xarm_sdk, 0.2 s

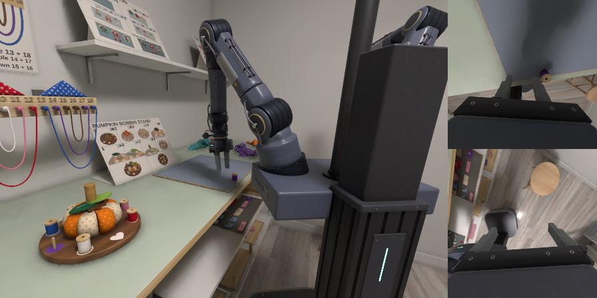R 408 -368 372, 0 0 -100, 0 -100 0, 110. L 290 319 88, -12 -10 -99, 66 -75 0, 44. Base. Camera -573 421 378, 97 -12 -23, -11 -99 3
right.set_servo_cartesian([407.9, -367.5, 371.7, 179.9, 0.1, 0.0])
right.set_gripper_position(850)
left.set_servo_cartesian([290.3, 319.0, 88.4, -179.8, 8.9, 41.5])
left.set_gripper_position(339)
base.move(0.0, 0.0, 0.0)

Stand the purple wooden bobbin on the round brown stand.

right.set_servo_cartesian([408.0, -367.6, 371.6, 180.0, 0.1, 0.0])
left.set_servo_cartesian([313.8, 276.9, 84.6, -180.2, 9.4, 42.7])
